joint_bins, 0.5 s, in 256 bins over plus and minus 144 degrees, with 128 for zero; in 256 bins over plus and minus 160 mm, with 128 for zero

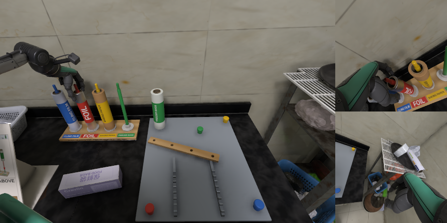R joints 29 98 -2 135 82 -78 54, 395 -301 1131, 0 0 -100, 99 -14 0, 11, tips 14 28 124, 15 65 125, 7 44 74, -10 41 66, -22 39 60. L joints 108 89 -104 83 76 -55 25, 492 610 1011, 0 0 -100, -89 -45 0, 55, tips 15 -11 124, 24 -81 125, 6 -82 125, -10 -42 60, -22 -41 54. Torso joints 287. Base. Head 23 34. Camera 117 35 1354, 71 33 -62, 40 -92 -3

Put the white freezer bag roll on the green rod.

128 128 128 128 128 128 128 30 128 128 128 128 128 128 128 128 128 128 128 128 128 128 128 130 127 132 128 128 122 127 181 128 132 128 128 123 128 128 123 128 128 130 132 128 128 130 128 128 128 128 128 128
